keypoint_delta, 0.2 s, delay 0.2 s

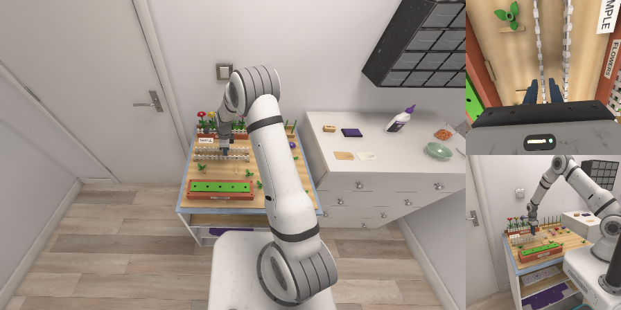R -40 702 593, 0 100 0, 1 0 100, 22. Base. Head 2 51. Camera 793, 0 78 63, 100 0 0

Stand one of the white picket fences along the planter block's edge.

R499526498499501499499501499 B500500500 E499500
